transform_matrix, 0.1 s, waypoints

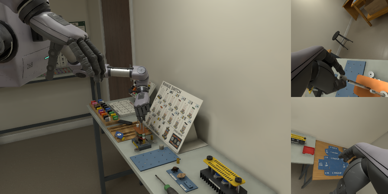R 325 -310 599, 0 0 -100, 100 0 0, 96, tips 15 -12 123, 26 105 124, 5 106 125, -16 106 122, -40 102 103. L 368 422 161, 22 -17 -96, 17 98 -13, 1, tips 14 -34 125, 21 -58 126, 5 -44 67, -12 -41 60, -27 -39 54. Base. Camera 554 -887 752, -12 94 -33, 99 11 -4
right matrix: 0.000 1.000 0.000 0.325 1.000 0.000 0.000 -0.310 0.000 0.000 -1.000 0.599; gripper: 0.096; thumb: 0.015 -0.012 0.123; index: 0.026 0.105 0.124; middle: 0.005 0.106 0.125; ring: -0.016 0.106 0.122; little: -0.040 0.102 0.103
left matrix: -0.962 0.167 0.217 0.368 0.132 0.977 -0.165 0.422 -0.239 -0.130 -0.962 0.161; gripper: 0.001; thumb: 0.014 -0.034 0.125; index: 0.021 -0.058 0.126; middle: 0.005 -0.044 0.067; ring: -0.012 -0.041 0.060; little: -0.027 -0.039 0.054
base: 0.000 0.000 0.000

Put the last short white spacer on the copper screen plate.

left matrix: -0.967 0.164 0.196 0.368 0.135 0.979 -0.155 0.422 -0.218 -0.124 -0.968 0.156; gripper: 0.000; thumb: 0.016 -0.041 0.123; index: 0.020 -0.051 0.124
